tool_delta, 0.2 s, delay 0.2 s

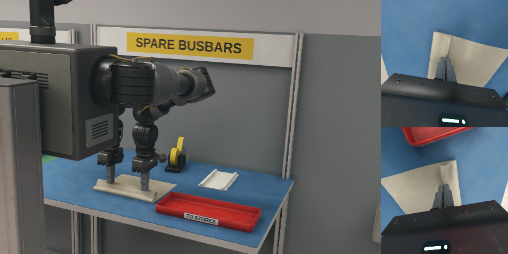R -147 592 1470, 0 100 1, -41 1 -91, 2. L -286 592 1531, -1 100 0, 40 0 92, 2. Base. Camera 1514, 1 23 97, 100 -4 0

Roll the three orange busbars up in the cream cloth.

R500479509500500500511 L500521509500500500511
